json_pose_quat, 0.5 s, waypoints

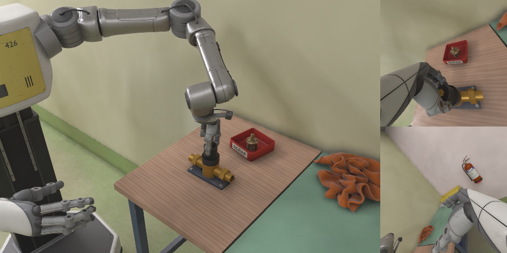R 678 -86 1129, -2 98 -18, 99 4 11, 104, tips 9 -10 133, 25 112 135, 7 113 135, -11 113 131. L 561 424 912, 10 -18 -98, 52 -83 20, 37, tips 14 -23 134, 26 -76 135, 7 -76 135, -11 -47 60. Base. Camera 1276 -285 1665, -63 55 -55, 67 74 -3
{"right": {"position": [0.678, -0.086, 1.129], "rotation": [0.430, -0.507, -0.578, -0.473], "gripper": 0.104, "thumb": [0.009, -0.010, 0.133], "index": [0.025, 0.112, 0.135], "middle": [0.007, 0.113, 0.135], "ring": [-0.011, 0.113, 0.131]}, "left": {"position": [0.561, 0.424, 0.912], "rotation": [0.099, 0.957, 0.272, 0.024], "gripper": 0.037, "thumb": [0.014, -0.023, 0.134], "index": [0.026, -0.076, 0.135], "middle": [0.007, -0.076, 0.135], "ring": [-0.011, -0.047, 0.060]}, "base": [0.000, 0.000, 0.000]}

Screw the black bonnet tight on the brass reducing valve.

{"right": {"position": [0.677, -0.086, 1.130]}, "left": {"position": [0.563, 0.423, 0.911], "rotation": [0.101, 0.959, -0.264, -0.031], "gripper": 0.023, "thumb": [0.015, -0.050, 0.126], "index": [0.024, -0.062, 0.132], "middle": [0.006, -0.064, 0.131], "ring": [-0.011, -0.046, 0.060]}}
